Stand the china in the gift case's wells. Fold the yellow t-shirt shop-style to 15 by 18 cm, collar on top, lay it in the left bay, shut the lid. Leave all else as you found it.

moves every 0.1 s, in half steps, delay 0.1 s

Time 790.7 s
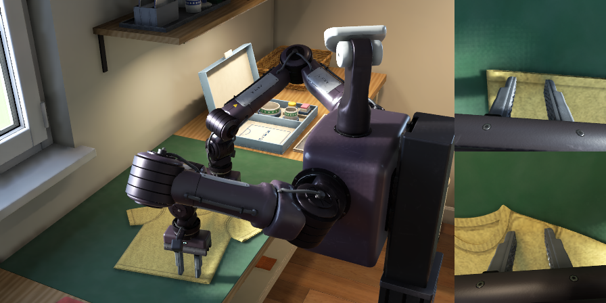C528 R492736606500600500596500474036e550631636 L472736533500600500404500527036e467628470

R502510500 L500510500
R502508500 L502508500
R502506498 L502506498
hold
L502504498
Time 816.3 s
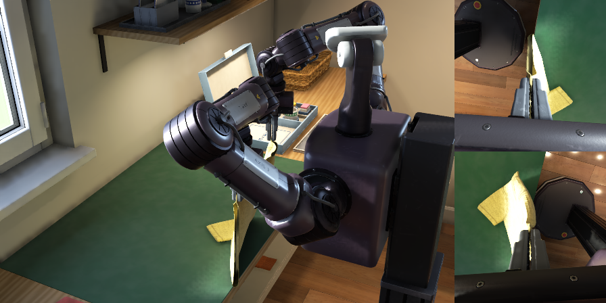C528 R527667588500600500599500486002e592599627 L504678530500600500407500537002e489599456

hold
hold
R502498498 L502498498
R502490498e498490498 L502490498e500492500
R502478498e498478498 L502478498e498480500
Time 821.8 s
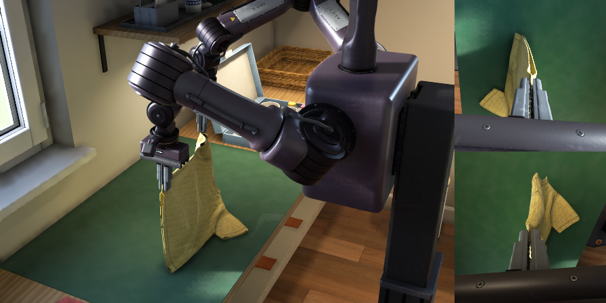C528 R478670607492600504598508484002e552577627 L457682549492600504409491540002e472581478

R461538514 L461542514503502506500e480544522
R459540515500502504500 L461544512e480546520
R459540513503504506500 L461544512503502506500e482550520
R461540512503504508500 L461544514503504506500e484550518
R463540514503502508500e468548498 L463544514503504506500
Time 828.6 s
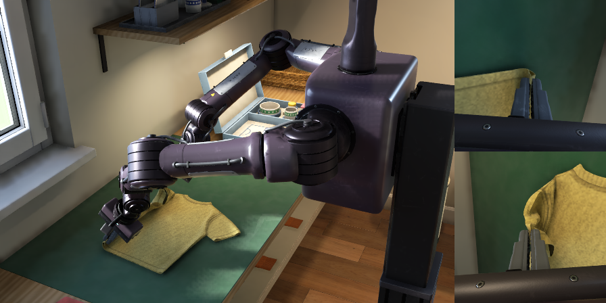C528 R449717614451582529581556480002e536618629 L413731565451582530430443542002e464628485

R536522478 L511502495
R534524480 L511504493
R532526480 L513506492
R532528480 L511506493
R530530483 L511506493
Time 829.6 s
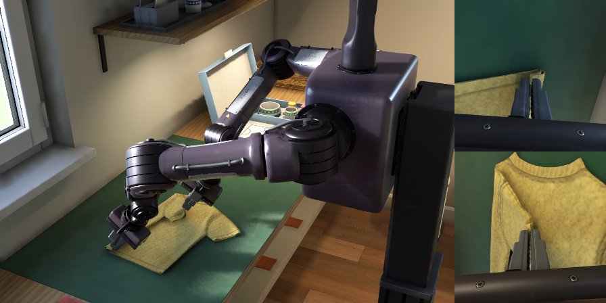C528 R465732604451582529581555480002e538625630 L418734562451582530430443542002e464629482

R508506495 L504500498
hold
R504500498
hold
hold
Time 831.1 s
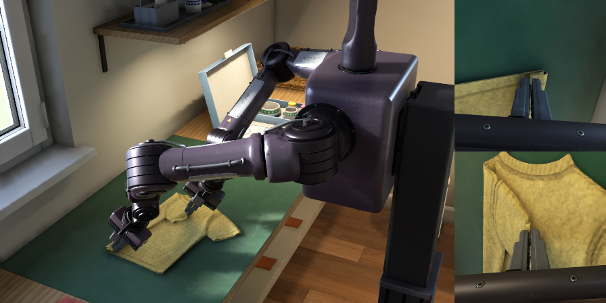C528 R466734603451582529581555480002e537627629 L419735561451582530430443542002e464629482

hold
R502498500
hold
hold
R504496498 L504496498
R506492497 L508492495
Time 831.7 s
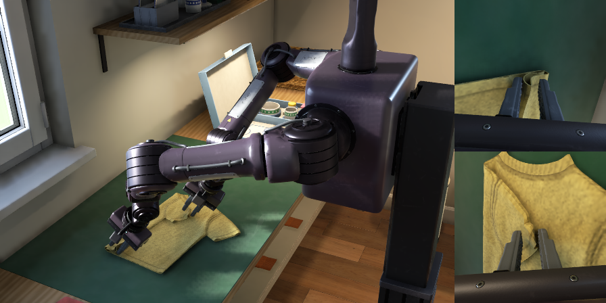C528 R466734603451582529581555480020e537627630 L419735561451582530430443542020e464629482

R511486495 L511486493
R515482490 L517484490
R519478488 L519480488
R523478487500502500503 L523476485e497480488
R528478485498502496500 L526476483498500496500
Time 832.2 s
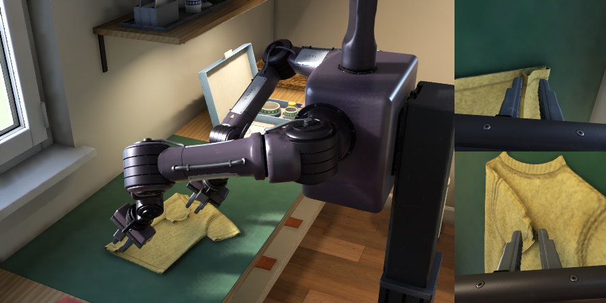C528 R470730601451582529581555479020e539625631 L423731559451582530430443542020e463627479

R534478480495500491506 L532478480495500491504
R540482475490500485500e504488504 L540480477490500485500
R545484473488502481506e502486504 L543482473488500481508
R551486470485502477500e504490504 L549484470485500475500
R553488468483502476503 L551486468485500474504
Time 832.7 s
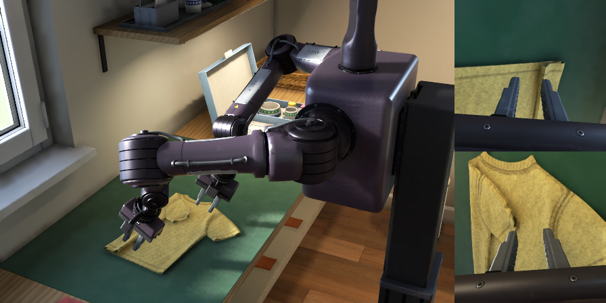C528 R480725595462590522587543474032e541622633 L433726553462590523424455547028e463621475

R553492468483504474500 L551490468483500474500
R553498468483504474500 L551496468483500474500
R553510468483504474500 L551508470483500474500
R551516470485504474500 L549516472483500474500e500502522
R545516475485502477500 L543518475485500477500
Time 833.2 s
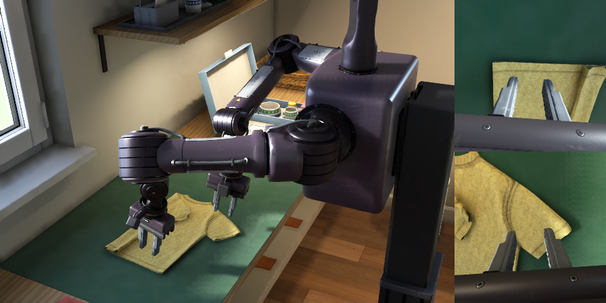C528 R494725586486599508593516467035e542622634 L446726545486599509416483551031e463619474

R536516478488502481500 L534516478488500481500
R526512483492502487500 L526512483492500487500
R517506488495502491500 L517506490495500491500
R509502495
hold
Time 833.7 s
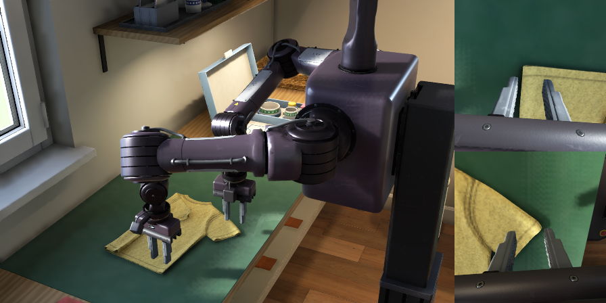C528 R502729582500600500593500464035e542625634 L453729540500600500415500552031e463620477

L502498500
hold
R502500500
R502502500 L502502498
R502506500 L502506498
R504514500 L502512498
R504518500 L502516500
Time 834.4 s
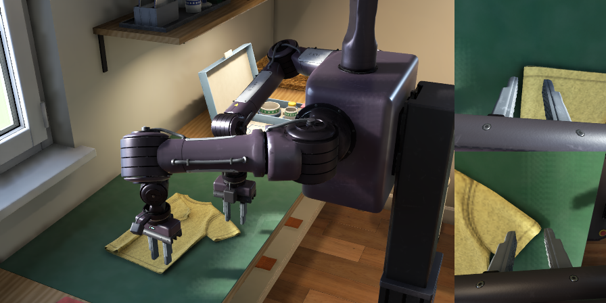C528 R502730582500600500593500464035e542626634 L453730540500600500415500552031e463621478

R502522500 L504520500
R502524500 L504522500
R504522500e496506496 L502520500
R502516500 L502516498
R502512498 L502514498
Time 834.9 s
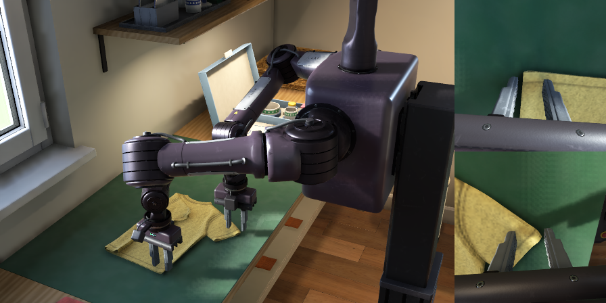C528 R502736582500600500593500464035e541629633 L453736540500600500415500552031e463624479

R502510498 L502510498
R502508500 L502506500
R502504500 L502504500
R502502500
R502502500
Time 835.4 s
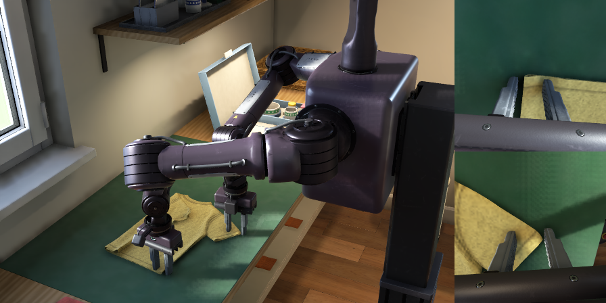C528 R502739582500600500593500464035e541630632 L454738540500600500415500552031e463626480

L502502500
R502502500
hold
hold
R502502500500500500496 L502502500500500500497
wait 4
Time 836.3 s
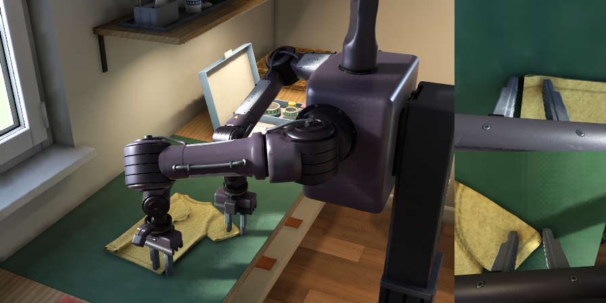C528 R502739582500600500593500464031e541630632 L453738540499600500415499552028e463626480

hold
R504502500500500500496 L504502498500500500496
hold
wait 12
R504502498
hold
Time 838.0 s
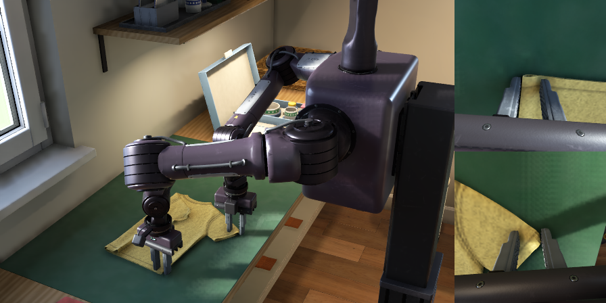C528 R502739582499600500593501464027e541630632 L453738540499600501415499552024e463626480

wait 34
R504502498498500498495 L504502498500500498496
hold
L506502497500500498496
hold
hold
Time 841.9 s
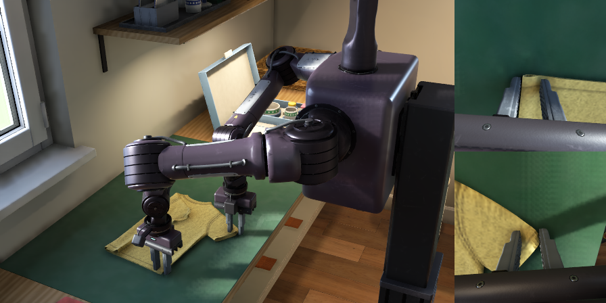C528 R502739582499600500593500464023e541630632 L453738540499600501414499552024e463626480

L504502498498500500497
hold
hold
R506502499500500500495 L506502497500500498497
hold
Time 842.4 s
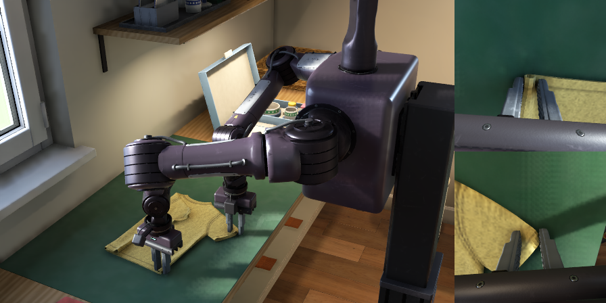C528 R502739582499600500593500464023e541630632 L453738540499600500414499552018e463626480

hold
hold
hold
hold
R504502500500498498495 L506502497500500498497
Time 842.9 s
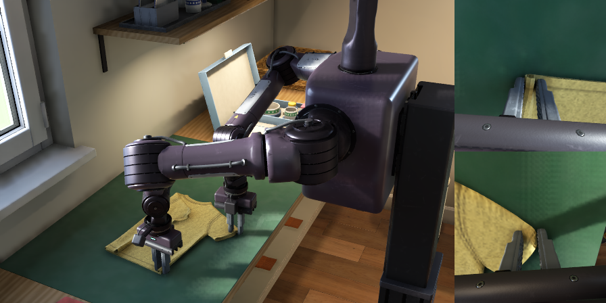C528 R502739582499600500593501464018e541630632 L453738540499600500414499552015e463626480

hold
hold
hold
hold
hold
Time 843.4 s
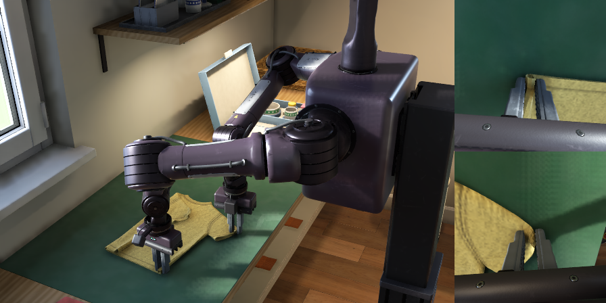C528 R502739582499600500594501465013e541630632 L453738540499600501414499552012e463626480

R506502497500500498496 L504502498500500500497
L504502498500500500497
L504502496500500498497
R504502500500500500500
hold
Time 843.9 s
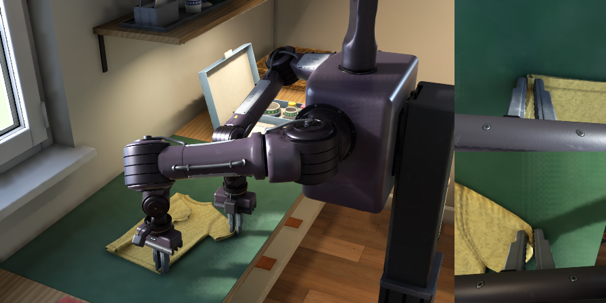C528 R502739582500600500593500465009e541630632 L453738540499600501414499552009e463626480

L506502497498500500509
R506502497500500498497 L504502498
L504502498500500500503
R506502499500500500504
hold
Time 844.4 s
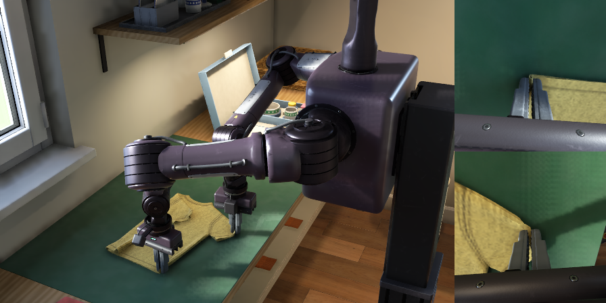C528 R502739582499600500593500464004e541630632 L454738540499600500414499552008e463626480

hold
hold
R504502500500500498495 L502502498500500500495
hold
hold
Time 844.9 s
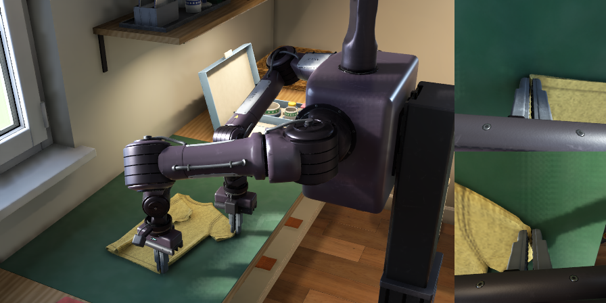C528 R502739582499600500593501464005e541630632 L453738540499600501414499552002e463626480

hold
hold
hold
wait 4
R504498500 L502500498
R502492500 L502496498
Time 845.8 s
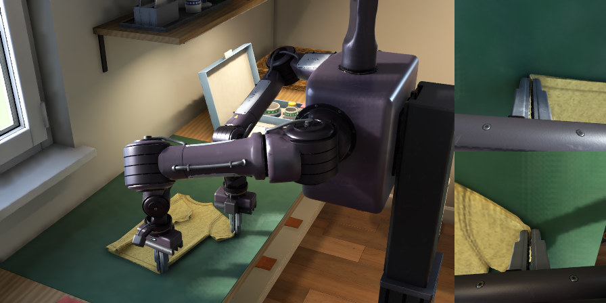C528 R502739582499600500593501464003e541630632 L453738540499600501414499552002e463626480

R496482500 L502490498498500498500
R492472503 L500486500
R489464507500502500500 L496482502
R485460510500504500500 L494478505500500498500e499486512
R481456510500506500500 L492478505
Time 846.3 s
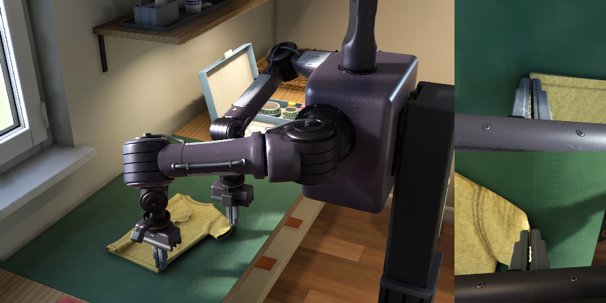C528 R500732583500600499593500463003e542628633 L453735541500600500414500552002e463625480

R477456515500506500500 L491482505498500498500
R474460517500506500500 L491486507498500496500
R470464517500506500500 L491486507498500496500
R468468520502506500500 L489488507498500496500
R464468520502506500500e489480491 L489490507498500496500
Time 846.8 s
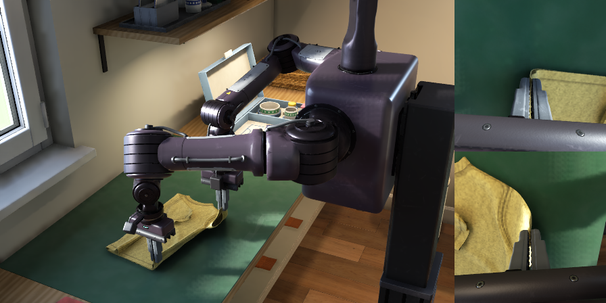C528 R492721588500600499591500458003e542622634 L450731543504600498415504552002e463622483

R464474522500506500500e485480490 L489492507
R462480524500506500500 L489492505498498498500
R462484524500506500500 L489494507498498496500
R460488525500506502500 L487496508498500496500
R459494525500508502500 L487498508498500496500
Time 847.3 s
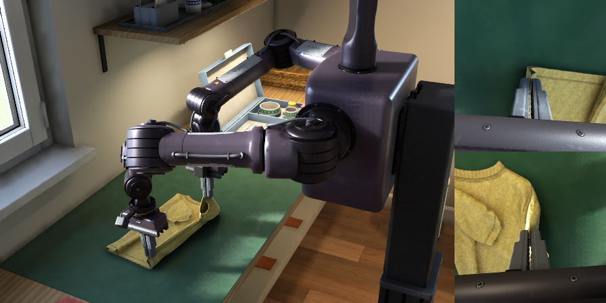C528 R481715594500600500588500453003e539618632 L446729545507600496414508551002e464621487

R459498525500508500500 L489500507498500496500
R459504525500506500500 L489502507
R460510525500506500500 L489502505498500498500
R460514525500506500500 L489504505498500496500
R462518524500506502500 L489506505498500496500
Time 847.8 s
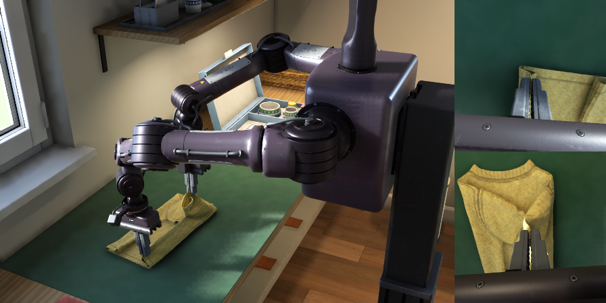C528 R469717601500600499585499447003e534619627 L442730547510599494415512551002e465623494

R464522522502508502500 L489506507498500496500
R466526522502508500500 L491506507498500496500
R466528520500508500500 L492508505498500496500
R468530520500508502500 L492508503498500496500
R472534519500510502500 L492508503497500494500
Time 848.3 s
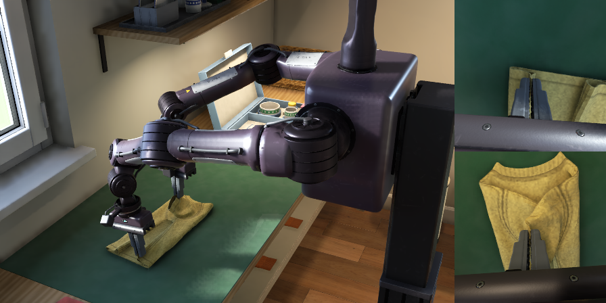C528 R458724608500600499581499442003e527624618 L438732550514599491416517551002e469627502

R476532517500510500500 L494508503497500494500
R481526512502508500500 L496508502496500496500
R485522508502506502500 L498506500
R493514507500506502500 L502500500500500498500
R498508502e488518463 L504500498
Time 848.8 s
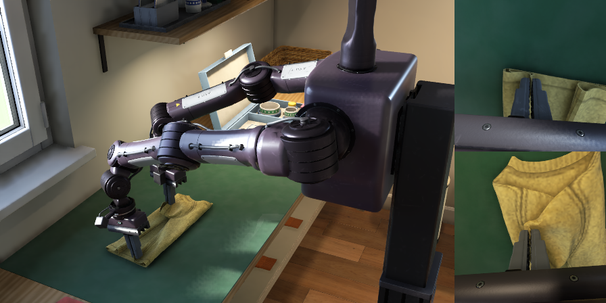C528 R452733612500600500577500436003e521632605 L435735551518598489416521551002e476633514

R504502500500502500500e491512473
Re494510483
hold
hold
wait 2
R512494497 L507494493
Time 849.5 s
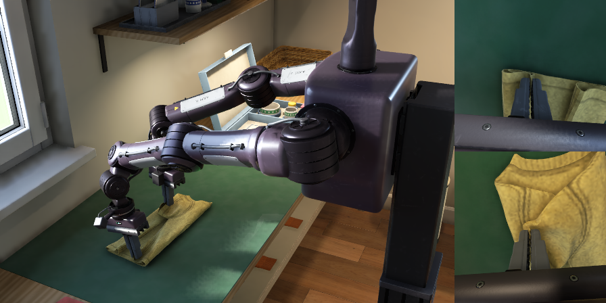C528 R451733612500600500576500435003e520634601 L435736551519598489417522551002e478635516

R515488492500498498500
R523482487498496496500 L509492493
R528476485498494496500 L513490492498500498500
R534470482498494496500 L513488490
R538468478498494496500 L515488492
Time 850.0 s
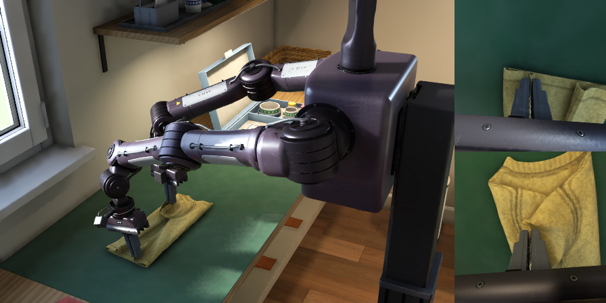C528 R454730610502600499578498437003e522630608 L436734551519597488417522550002e477634515

R538468478498494496500 L515488488
R540472475500496496500 L517488488
R540474475500498498500 L519488486
R540478475 L521488488
R542482477 L521490488
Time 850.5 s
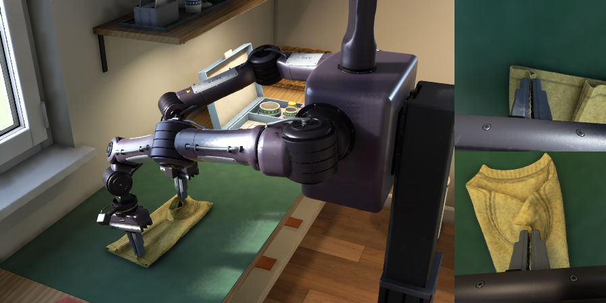C528 R463722604504600498580495441003e528624619 L438732550519597488417523550002e472630509

R541488475 L521492490
R541494475e514492517 L519494490
R543498473e512498515 L519496490
R541504475e516502514 L517498488
R540508475e511508511 L517498490
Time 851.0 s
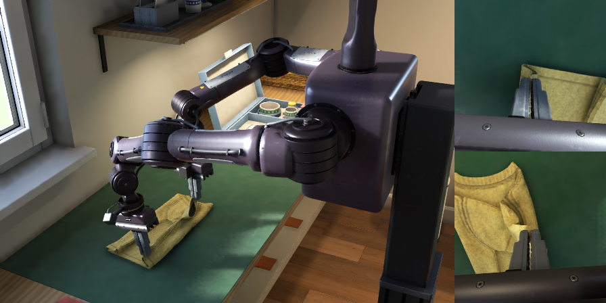C528 R474720598504600498580495441003e534622627 L443730547519597488417523550002e469627502

R534512480 L515500492
R526516485 L513500494
R511514495 L506500495
R494508505 L498500500
R477502513 L492500503
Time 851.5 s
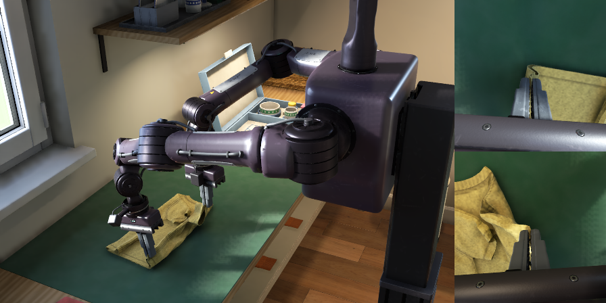C528 R482723594504600498580495441003e537624630 L446730546519597488417523550002e467626499

R466500520 L489500505
R462502522 L485500506
R462506522 L485502506
R464512522 L487504506
R464514522 L487504506
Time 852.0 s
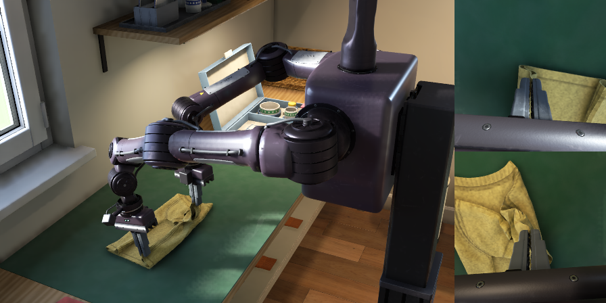C528 R473725599505600497580495441003e533625625 L441731548520597488417523550002e470628504

R466518520 L487508506
R468522520 L489510505
R472522517 L492510503
R477518513 L496506502
R487512508 L498502500
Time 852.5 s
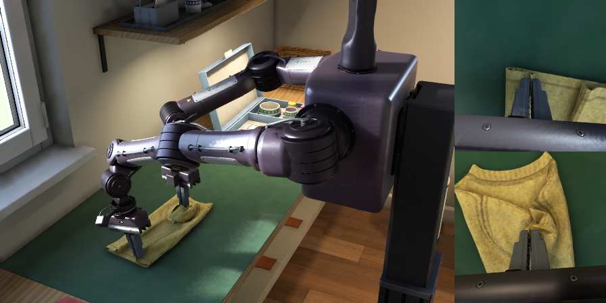C528 R463731605505600497580495441003e526629616 L437734550520597488417523550002e476634514

R494506505 L502502498
R498502502
hold
hold
hold
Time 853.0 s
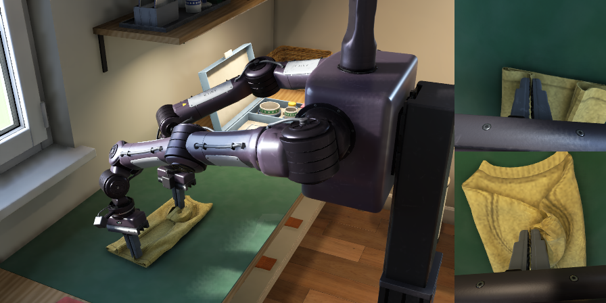C528 R460733606504600498580495441003e524631612 L435735551520597488417523551002e480637518

L507496493
R506498499
R508498499
hold
hold
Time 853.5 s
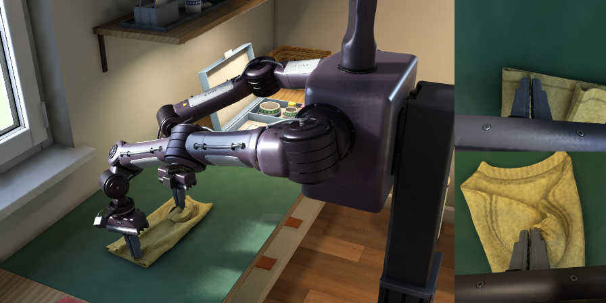C528 R460733606504600498580495441003e525631613 L435735551520597488417523550002e479637517

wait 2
R502500498
R500500498
R496500500500498500500
R490500501
R488500501
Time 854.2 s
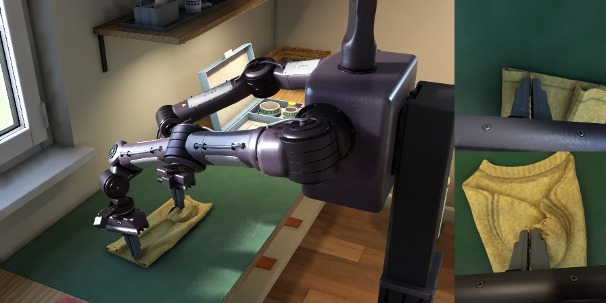C528 R459733606505600498581495441003e524631611 L435735551520597488417523550002e479637517

R490500501
R494498501
R500498500
R504498500
hold
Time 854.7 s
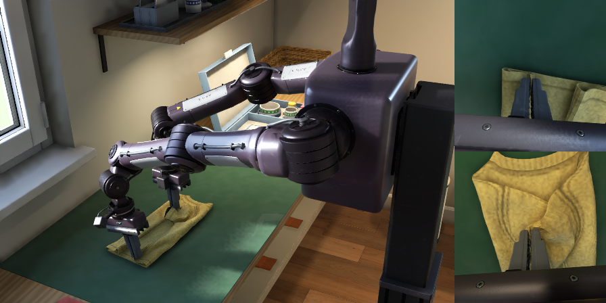C528 R456734607505600498581495442003e521633605 L435735551520597488417523550002e479637517

hold
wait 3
R508496497
hold
hold
R506498499
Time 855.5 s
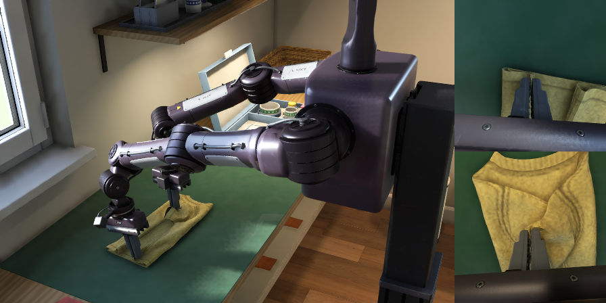C528 R456734607504600498581495441003e521633605 L435735551520597488417523550002e479637517

hold
hold
R506498497500500500516 L508496495500500500516
hold
hold
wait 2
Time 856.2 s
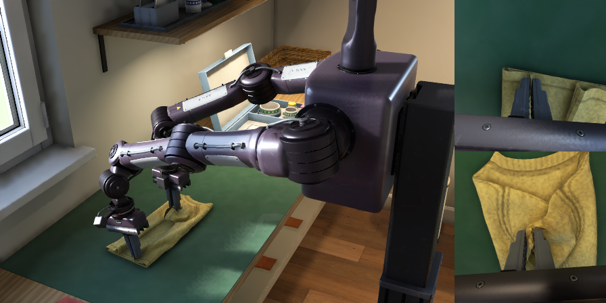C528 R456734607505600498581495442017e521633605 L435735551520597488417523550002e479637518

hold
hold
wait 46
R506494499 L505496493502500502500
R502492502500500502500 L503494494503500506500
R496488504503500506500 L501492490503498508500
